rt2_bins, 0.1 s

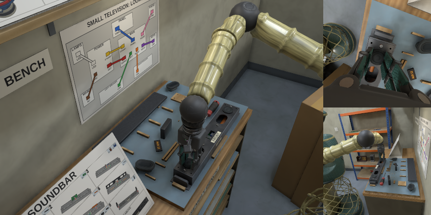R 668 16 95, 0 1 -100, 93 -37 0, 33. Base. Camera 631 727 897, 15 -77 -62, -98 -18 -1

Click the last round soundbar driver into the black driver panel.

0 128 128 126 128 128 128 180 128 128 128
